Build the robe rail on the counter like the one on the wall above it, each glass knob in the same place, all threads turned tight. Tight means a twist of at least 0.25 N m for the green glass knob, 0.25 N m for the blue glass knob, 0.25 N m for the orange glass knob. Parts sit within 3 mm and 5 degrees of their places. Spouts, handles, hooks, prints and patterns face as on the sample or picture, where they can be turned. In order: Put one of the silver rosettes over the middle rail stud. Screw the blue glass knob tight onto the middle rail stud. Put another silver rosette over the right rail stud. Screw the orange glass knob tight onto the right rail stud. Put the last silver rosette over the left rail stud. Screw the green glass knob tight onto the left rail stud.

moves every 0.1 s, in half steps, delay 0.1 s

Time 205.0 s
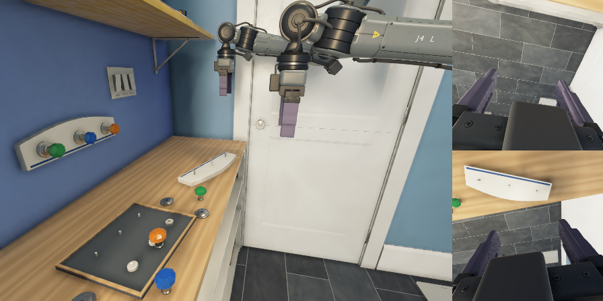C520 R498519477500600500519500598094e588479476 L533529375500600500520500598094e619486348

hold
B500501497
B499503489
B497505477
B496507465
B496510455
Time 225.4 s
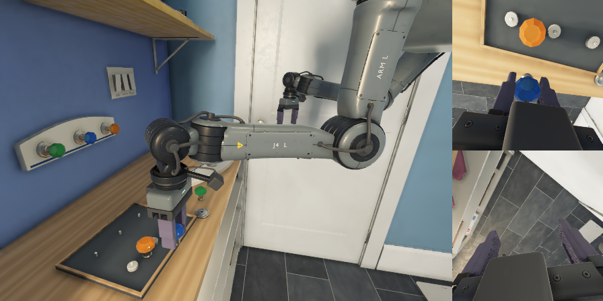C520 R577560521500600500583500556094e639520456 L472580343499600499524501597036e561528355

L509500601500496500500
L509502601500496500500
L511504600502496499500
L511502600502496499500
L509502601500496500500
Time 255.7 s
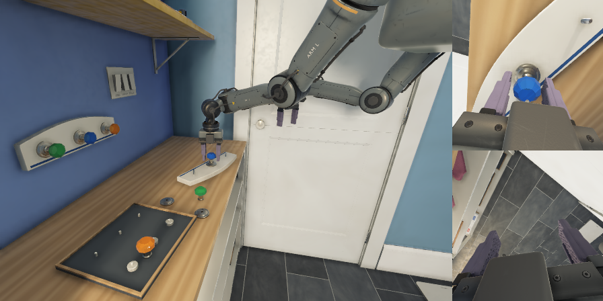C520 R577560521500600500583500556094e640520456 L484587465500600501400500496049e543507413

L500498500500396500500
L500500500500404500500
L500500500500440500500
hold
hold
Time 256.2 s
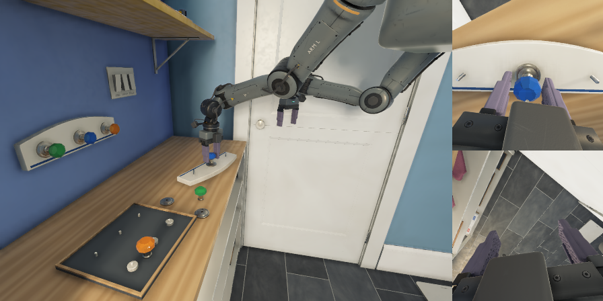C520 R577560521500600500583500556094e640520456 L484587465500600500432500427049e544501420

hold
L500500500500500500478
hold
hold
hold
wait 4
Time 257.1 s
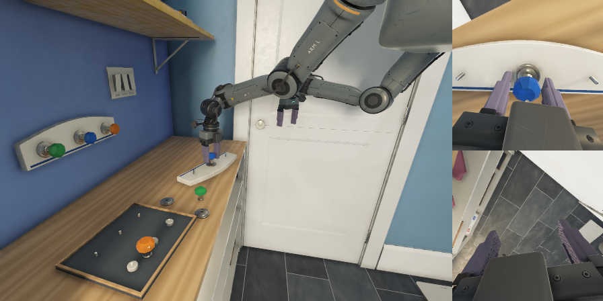C520 R577560521500600500583500556094e639520456 L484587465500600500432500427045e544501420

hold
hold
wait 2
L500502500500542500500e499514487
L500502500500584500500
L501504497500596500500
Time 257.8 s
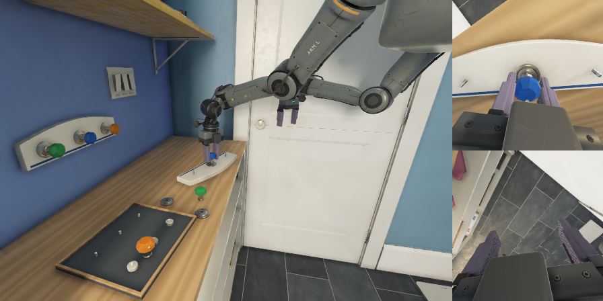C520 R577560521500600500583500556094e639520456 L484587465500600500417500444036e544502419

L501506497500598500500
L501508497498598501500
L501508497498598501500e498530464
L502510496498600501500
L502512496498600501500
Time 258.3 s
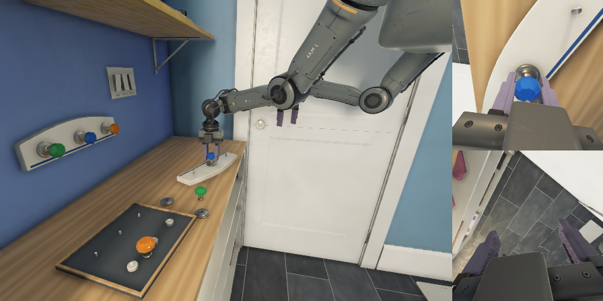C520 R577560521500600500583500556094e639520456 L484587465500600500405500532036e543508412

L504512495500598500500
L504514495500598500500
L506516494500598500500
L505518493500598500500
L505518493501600502500
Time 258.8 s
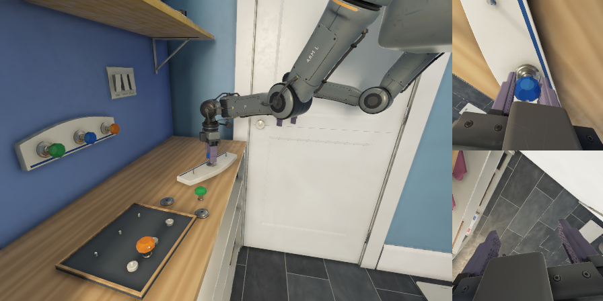C520 R577560521500600500583500556094e639520456 L484587465501600500470500595036e542514402

L507520492501600502500
L507522492500598500500
L507522492500596500500
L507524489500590500500
L507524489500580500500
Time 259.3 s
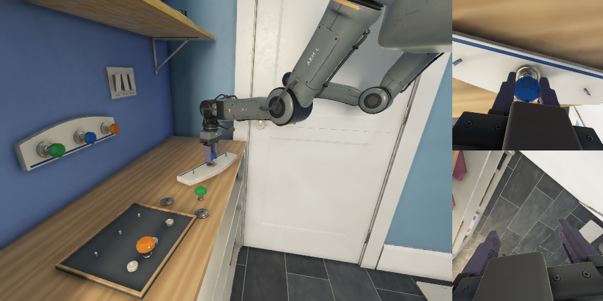C520 R577560521500600500583500556094e639520456 L484587465500600500558500582036e540517396

L507524489500564500500
L507524489500546500500
L507524489500524500500
L507524489500508500500
hold
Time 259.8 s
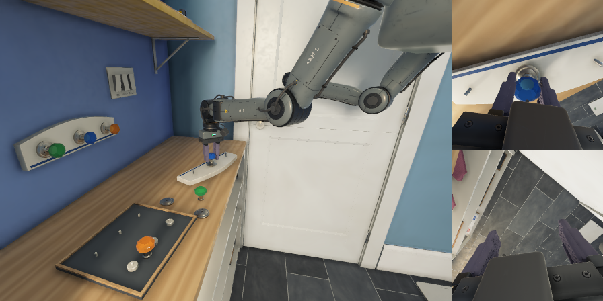C520 R577560521500600500583500556094e639520456 L484587465500600500587500549036e539518394

hold
L506524490500542500500
L506522490500586500500
L506522490500600500500
L506522490500602500500
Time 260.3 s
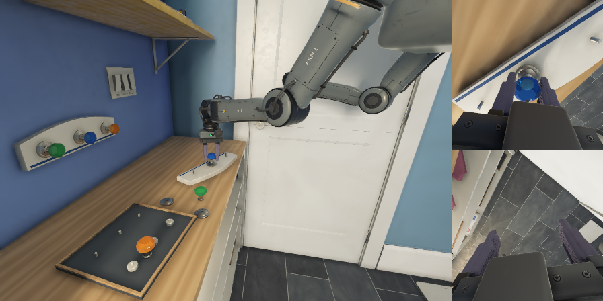C520 R577560521500600500583500556094e639520456 L484587465500600500600500510036e537518393

L506522490500602500500
L505522488500602500500
L505522488500604500500
L504522491500604500500
L504522491500602500500
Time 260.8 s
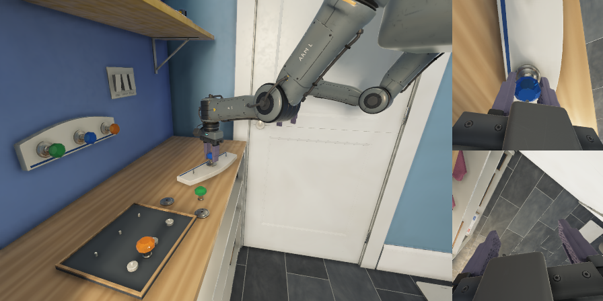C520 R577560521500600500583500556094e639520456 L484587465500600500571500429036e531515392

L504522491500602500500
L504522491501602502500
L504522491501600502500
L504522491500592500500
L504522491500580500500
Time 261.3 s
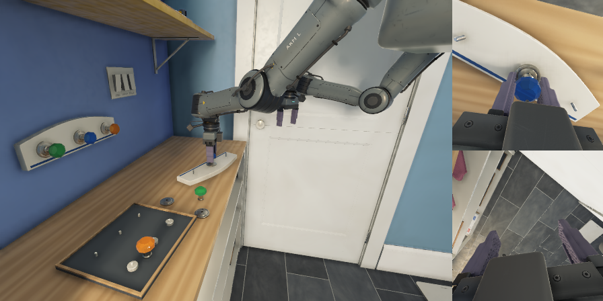C520 R577560521500600500583500556094e639520456 L484587465500600500474500404036e521509394

L504522491500564500500
L504522491500546500500
L504522491500524500500
hold
hold
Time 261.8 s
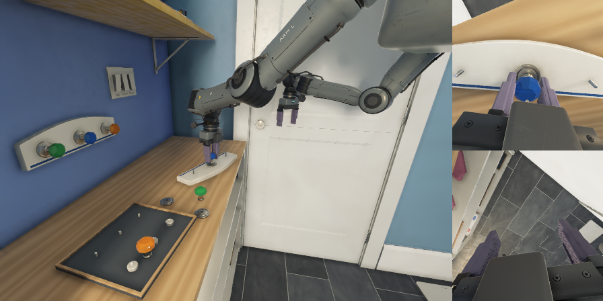C520 R577560521500600500583500556094e639520456 L484587465500600500435500424036e515505395

L505522493500542500500
L505522493500586500500
L505522493500600500500e485486502
L505522493498598501500
L505522493498590501500
